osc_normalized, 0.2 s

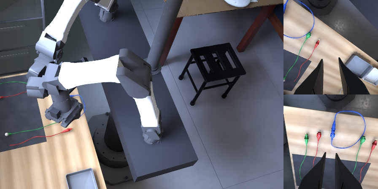R 338 3 849, 7 -2 -100, -2 100 -2, 21. L 319 163 901, -11 20 -97, -64 73 22, 34. Camera 488 735 2040, -32 -44 -84, -93 32 18

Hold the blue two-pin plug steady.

done
